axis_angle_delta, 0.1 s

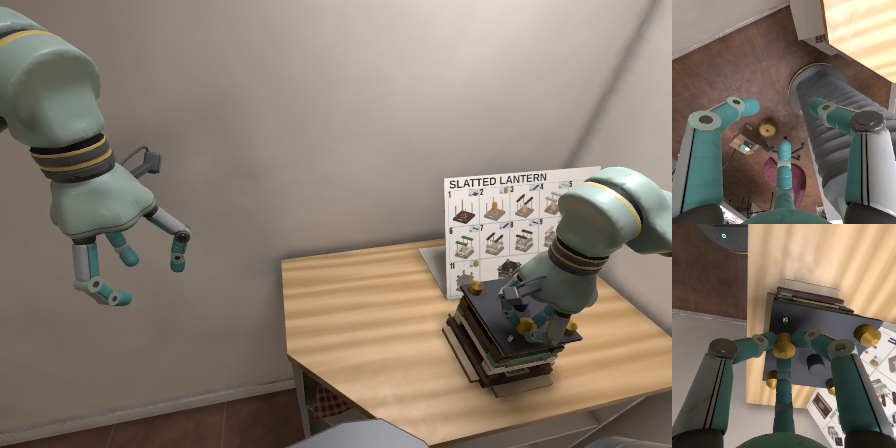R 256 -436 171, 0 0 -100, 86 -50 0, 19, tips 0 -18 146, 16 9 146, -15 8 146. L 451 108 316, 0 0 -100, 0 -100 0, 63, tips 0 40 147, 35 -20 147, -35 -20 147. Base. Camera 105 -33 604, 74 -29 -61, -36 -93 0

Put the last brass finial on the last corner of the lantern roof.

right position: 0.0 0.1 0.0; gripper: 0.4; thumb: 0.0 0.6 -0.3; index: -0.8 -0.5 -0.3; middle: 0.8 -0.5 -0.3
left position: 0.0 0.0 0.0; gripper: 6.4; thumb: 0.0 0.1 0.0; index: 0.0 0.0 0.0; middle: 0.0 0.0 0.0
base: 0.0 0.0 0.0
